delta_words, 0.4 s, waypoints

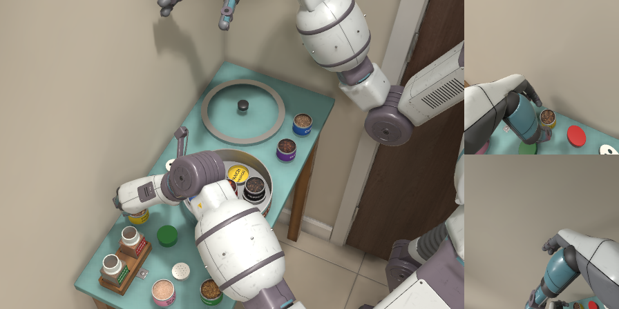R -73 780 901, -52 9 -85, -84 12 53, 119, tips 21 -14 152, 30 130 154, 6 130 155. L -204 1147 691, -10 93 36, 94 -3 33, 34, tips 21 -21 153, 22 -95 155, 9 -54 93. Camera 1248, 0 81 58, 100 0 0

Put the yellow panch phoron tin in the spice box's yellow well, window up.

R right 0 L left 17 down 25 away 2 tipnear 4 ccw 4 open 1t500500500i500501500m500499500
